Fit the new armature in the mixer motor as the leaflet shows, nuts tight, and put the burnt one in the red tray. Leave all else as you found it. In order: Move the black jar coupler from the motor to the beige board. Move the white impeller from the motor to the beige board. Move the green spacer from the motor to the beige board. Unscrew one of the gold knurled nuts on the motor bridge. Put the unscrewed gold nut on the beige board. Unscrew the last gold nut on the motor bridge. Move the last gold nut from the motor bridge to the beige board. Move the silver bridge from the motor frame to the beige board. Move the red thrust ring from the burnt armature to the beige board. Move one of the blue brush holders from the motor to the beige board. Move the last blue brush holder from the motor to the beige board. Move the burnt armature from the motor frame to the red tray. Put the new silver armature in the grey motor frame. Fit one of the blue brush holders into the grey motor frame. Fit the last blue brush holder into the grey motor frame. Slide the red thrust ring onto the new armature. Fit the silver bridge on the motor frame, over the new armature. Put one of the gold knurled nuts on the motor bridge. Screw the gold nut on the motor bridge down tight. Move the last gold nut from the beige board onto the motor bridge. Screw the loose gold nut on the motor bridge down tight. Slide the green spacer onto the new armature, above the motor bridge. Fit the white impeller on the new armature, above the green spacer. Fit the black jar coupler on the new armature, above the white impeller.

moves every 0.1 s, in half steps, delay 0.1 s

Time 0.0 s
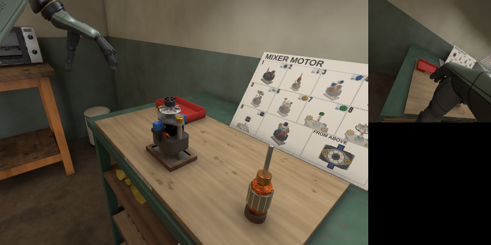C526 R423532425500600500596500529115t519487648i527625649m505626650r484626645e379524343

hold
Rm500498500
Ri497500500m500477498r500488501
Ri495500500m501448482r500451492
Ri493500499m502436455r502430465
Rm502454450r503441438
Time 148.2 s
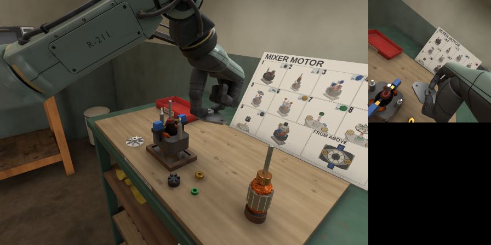C526 R520550356498600500578502562007t522537629i525573631m508554576r487552568e421518314

R549582475
R539588480
R531588485501500498500
R520580490
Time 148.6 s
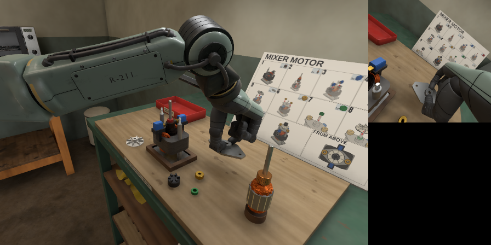C526 R529569351498600499579502562007t522537629i525572631m508554576r487552568e426515312

R510570495
R503548499
R500528500
R498514499
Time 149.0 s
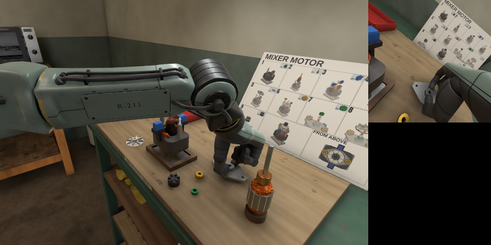C526 R531580350498600500579502562007t522537629i525572631m508554576r487552568e427515312

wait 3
Rt501505498i501494497
Rt500501500i500499500
Rt500499500i500501500
Rt500499500
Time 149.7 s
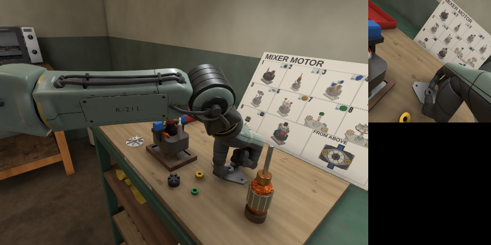C526 R531581350499600500579501562009t522536629i524574631m508554576r487552568e427515312

Rt500499500i500501500
Rt500499500i500501500
Rt500494501i499505499m500500501r500500501
Rt500490501i498510499m500499506r500498505
Rt500493500i499508499m500498509r500499506
Rt500499499i499504500m500498509r500499506
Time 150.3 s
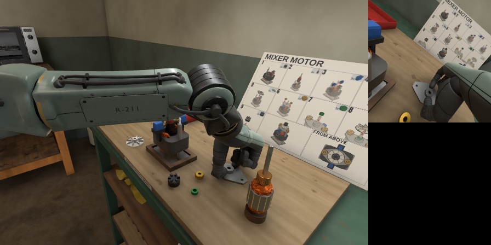C526 R531581350499600500579501562021t522528630i523581630m508553580r487551571e427515312

Rt500503499m500500507r500499506
Rr500498505
Rm500501503r500498504
hold
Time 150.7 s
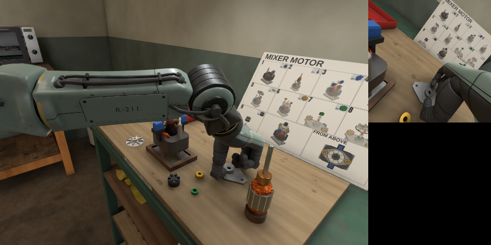C526 R531581350499600500579501562020t522529629i523583630m508553588r487549578e427515312

Rm500500501
hold
R499490502
R499474502
R497456503500494500500
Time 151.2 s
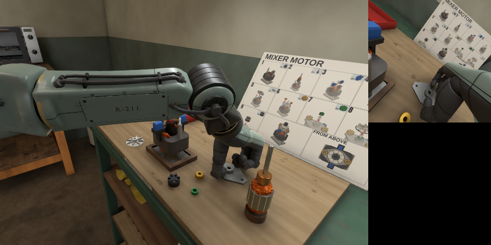C526 R531579350499600500579501562019t522530629i523583630m508553589r487548579e426515312

R490444505499484502500
R482436509499474502500
R475434512500468500500
R467436516500466500500
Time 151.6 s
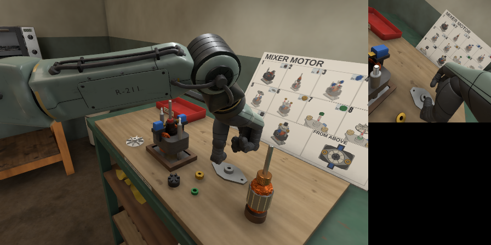C526 R528566352499600499569501572019t522530629i523583630m508553589r487548579e427515312

R459440520501464503500
R455442525501462503500
R453446526502464501500
R448450527501464503500
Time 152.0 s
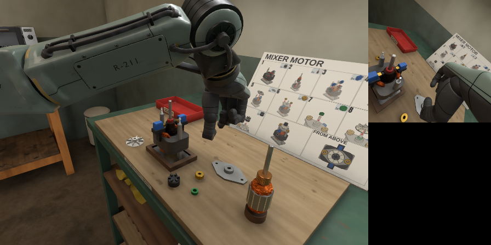C526 R519553357500600499547501588019t522530629i523583630m508553589r487548579e426515312

R446454528499464502500
R445458532499464502500
R443462531501464503500
R443466531501466503500
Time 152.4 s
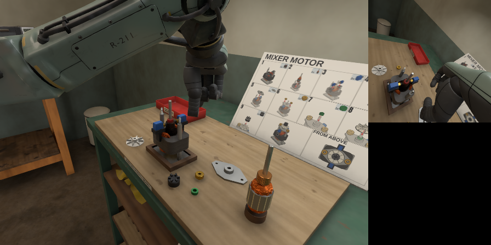C526 R507543363501600499521501598019t522530629i523583630m508553589r487548579e426515315

R443474531501468503500
R451486525501476503500
R464502517499488502500
R480508510
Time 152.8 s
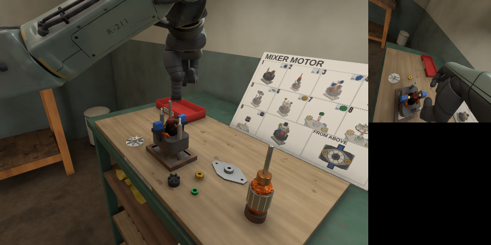C526 R495538369501600500501500600019t522530629i523583630m508553589r487548579e424516317

R492506506501498503500
hold
hold
hold
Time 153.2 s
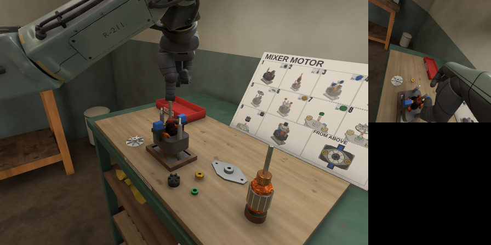C526 R494539370500600500500500600019t522530629i523583630m508553589r487548579e423516317

R501510498t500503500i501497500
R501524498t500501500i500498500
R501540498t500505498i500495498m500500498r500500498
R500548500t500501500i500498500m500499500r500500501
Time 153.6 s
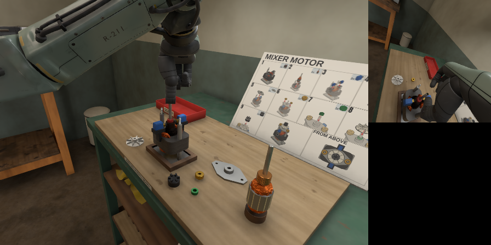C526 R494543370500600500500500600017t522531629i523581630m508553589r487548579e422517317

R500550500t500501500i500498500r500500501
R500548500t501504499i501495499m500500498r500500498
R500538500t500501500i500500501m500501501r499500500
R500524500i500501501r500500501
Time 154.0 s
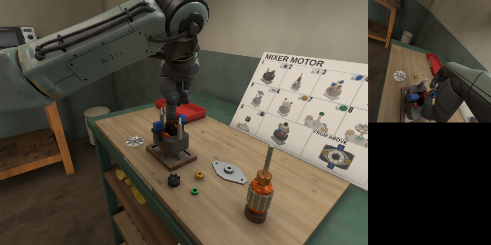C526 R494554370500600500500500600010t523535628i524577629m508552588r487548578e419519316

R500510500m500500502r500500502
R498502499
hold
hold
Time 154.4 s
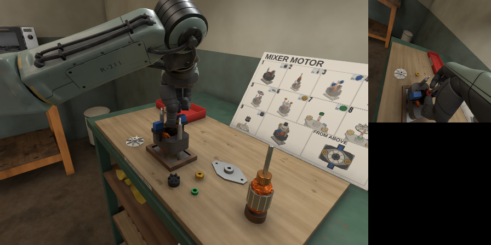C526 R494556370500600500500500600013t522534628i523579631m508553590r487548580e419519316

Rt500501500i500498500
Rt500505500i501495500
hold
Ri501495500
Ri500495500
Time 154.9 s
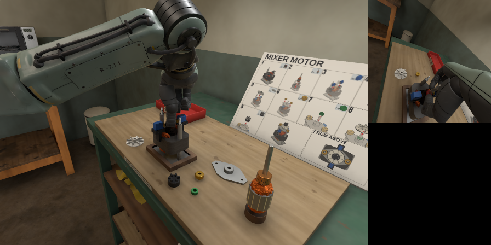C526 R494556370500600500500500600006t523539628i524574631m508552590r487548580e419519316

Ri500495500
Rt500501500i500495500
Rt500503500i501495500
Rt500500499i500498499m500500499r500500499
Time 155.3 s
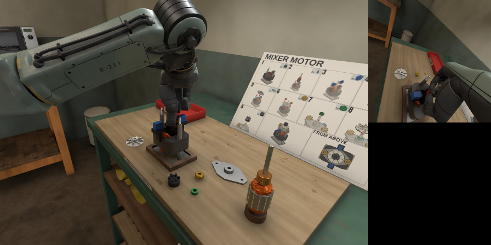C526 R494556370500600500500500600002t522539629i524569631m508552590r487548580e419519316

Rt500503498i500497497m500500497r500500497
Rm500499496r500500496
Ri500498499m500500496
R500498500t501504499i501496499m500500496r500500497
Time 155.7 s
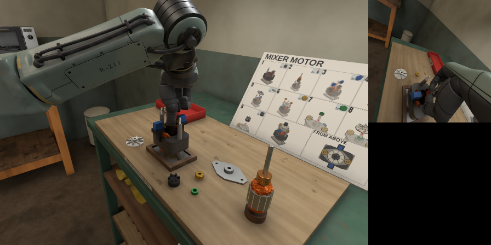C526 R494556370500600500500500600002t522540628i524568630m508552586r487548576e419519316

R500486500t501505499m500500496r500500497
R500470500i501495498m500500496r500500497
R502450501t501507498i501494497m500500497r500501497
R500436500i501493496m500501497r500501497
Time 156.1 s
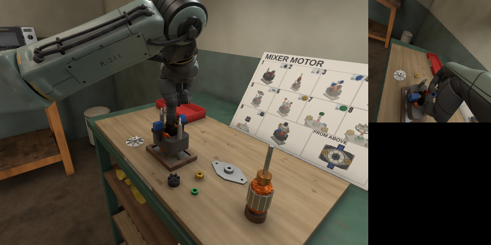C526 R494550370500600500500500600001t522540629i525568631m508552581r487549573e420518316

R500442500499500502500t501508497i501492497m500501497r500501497
R500460500i501492496m500501497r500501497
R502478501
hold
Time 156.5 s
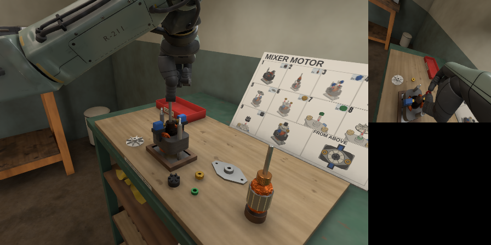C526 R494540370500600500500500600002t523540629i524568631m508554577r487550569e423516317

Rt501509496m500500498r500502499
hold
R497500501
R490494505
R476492513500502500500
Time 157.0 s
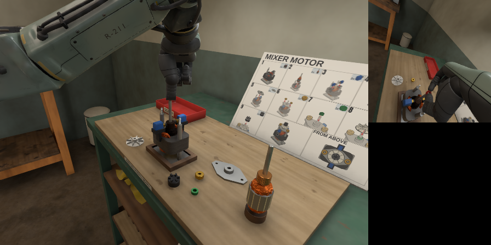C526 R493540370499600500500500600002t523540629i524568631m508554576r486552568e423516317

R455502527500504500500
R434518539500506500500
R424534544500508500500
R421544545500508500500
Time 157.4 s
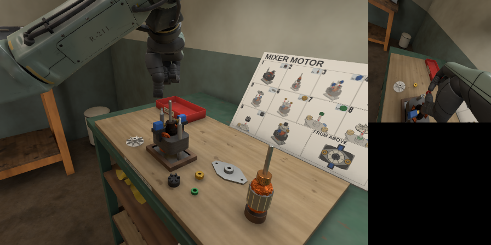C526 R482542377500600500504500600002t523540629i524568631m508554576r487552568e412522318

R426552544500508500500
R429558541500508500500
R431564540500508500500
R436570537502508501500
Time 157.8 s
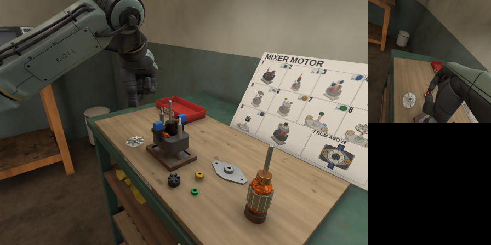C526 R465554387500600499510501599002t523540629i524568631m508554576r487552568e396528317

R443578531503508499500
R453584526501508498500
R468580519500508500500
R482570511
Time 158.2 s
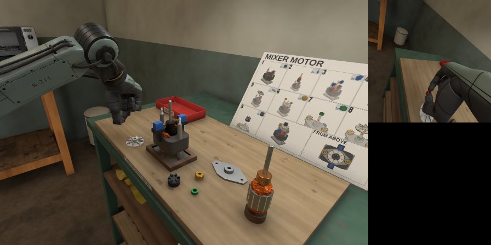C526 R454572394500600499516501599002t523540629i524568631m508554576r487552568e385531313

R492550504503502499500
R500530500
R501514498
hold
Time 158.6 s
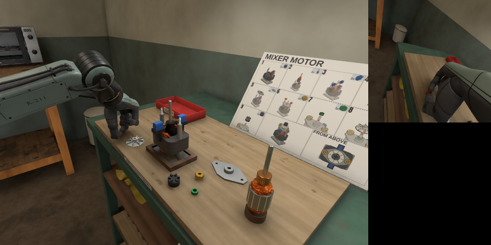C526 R452582395500600499518501598002t523540629i524568631m508554576r486552568e384532312

hold
Rt500507497i501494497
Rt500502499i500498499
Rt500499500i500501500
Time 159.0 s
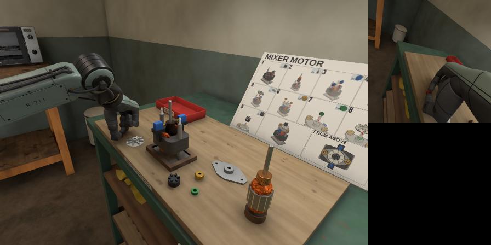C526 R452582395500600500518500598002t522540629i524568631m508554576r486552568e383532312

hold
Rt500498500i500501500
Ri500501500
Rt500496500i499503500
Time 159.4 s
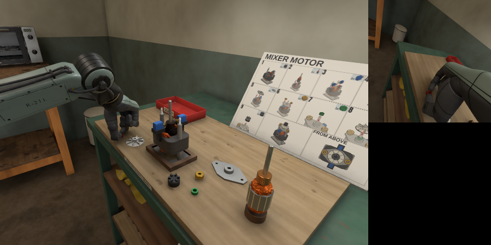C526 R452582395500600500518500598004t522538629i524569631m508554576r486552568e383532312

Rt500494500i499508499m500499504r500498503
Rt500494500i499509499m500498508r500499506
Rt500497500m500499510r500499506
Rt500501500m500500507r500499506
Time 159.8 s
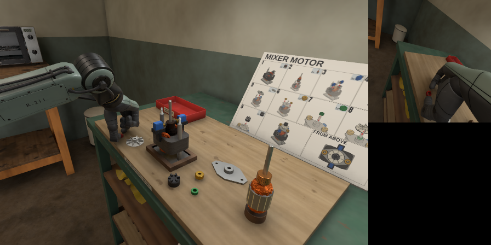C526 R452582395500600500518500598014t522532629i523578630m508552583r487551573e383532312

Rt500501500m500501506r500498505
Rr500498505
hold
hold
